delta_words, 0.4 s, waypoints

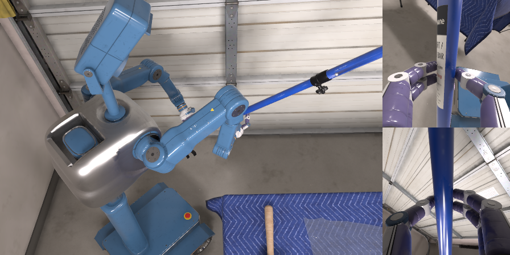R 138 1194 1017, 47 0 88, -68 -64 36, 23, tips 0 -24 146, 12 17 146, -12 16 145. L -106 1504 1151, 46 59 -66, -68 -24 -69, 24, tips 0 21 145, 12 -20 146, -12 -20 146. Camera 2216, -7 78 62, 100 9 0

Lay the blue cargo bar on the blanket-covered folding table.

R right 1 down 32 near 18 tipaway 4 cw 6 tipleft 11 close 15t500527489i500486494m500487494 L left 32 up 25 away 25 tipaway 4 cw 6 tipleft 11 close 15t500479492i500517494m500516494
